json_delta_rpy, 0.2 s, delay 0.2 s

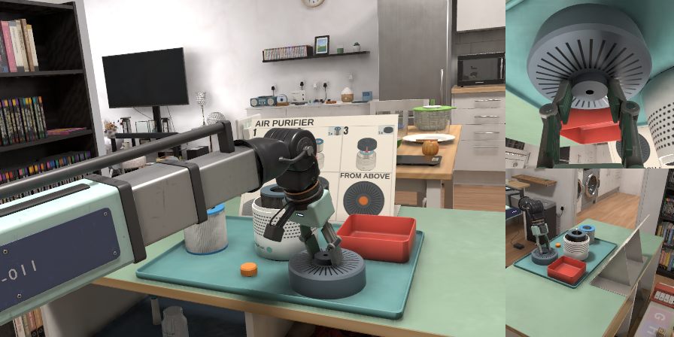R 718 -245 62, 34 -12 -93, 35 94 0, 41. Camera -44 -493 405, 87 44 -21, 43 -90 -8

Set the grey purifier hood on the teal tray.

{"arm": {"grip": 0.60}}
